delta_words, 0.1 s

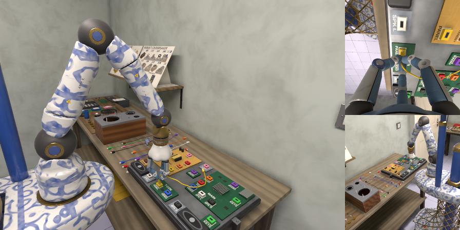R -39 490 662, -2 100 0, 98 2 17, 0, tips 0 -9 147, 5 3 145, -8 4 147. Base. Camera 588, 1 33 95, 100 -2 0

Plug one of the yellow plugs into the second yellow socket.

R left 1 down 2 away 2 tipnear 2 tipright 2 close 1t500501499i496497497m503498499 B500500500
